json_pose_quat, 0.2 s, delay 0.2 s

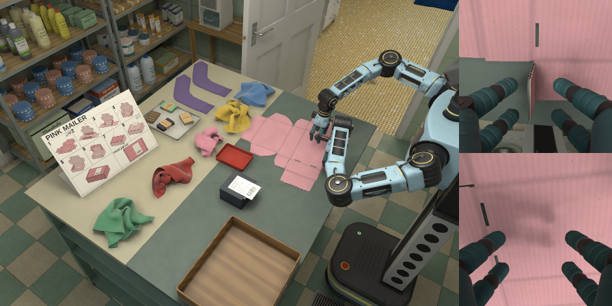R 505 -52 55, 0 0 -100, 0 100 0, 58, tips 19 -37 131, 19 37 131, -19 37 131, -19 -37 131. L 391 96 74, 0 -1 -100, 9 -100 1, 34, tips 19 25 131, 19 -26 131, -19 -26 131, -19 25 131. Base. Camera 211 1220 1233, 36 -58 -73, -84 -54 1
{"right": {"position": [0.505, -0.052, 0.055], "rotation": [0.001, 0.001, 1.000, 0.002], "gripper": 0.058, "thumb": [0.019, -0.037, 0.131], "index": [0.019, 0.037, 0.131], "middle": [-0.019, 0.037, 0.131], "ring": [-0.019, -0.037, 0.131]}, "left": {"position": [0.391, 0.096, 0.074], "rotation": [0.006, 0.999, 0.046, -0.002], "gripper": 0.034, "thumb": [0.019, 0.025, 0.131], "index": [0.019, -0.026, 0.131], "middle": [-0.019, -0.026, 0.131], "ring": [-0.019, 0.025, 0.131]}, "base": [0.000, 0.000, 0.000]}

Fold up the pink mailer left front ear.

{"right": {"position": [0.505, -0.051, 0.056], "rotation": [0.000, 0.000, 1.000, 0.001], "middle": [-0.019, 0.038, 0.131]}, "left": {"position": [0.390, 0.098, 0.046], "rotation": [-0.001, 0.999, 0.045, 0.001], "gripper": 0.024, "thumb": [0.019, 0.020, 0.131], "index": [0.019, -0.021, 0.131], "middle": [-0.019, -0.021, 0.131], "ring": [-0.019, 0.020, 0.131]}}
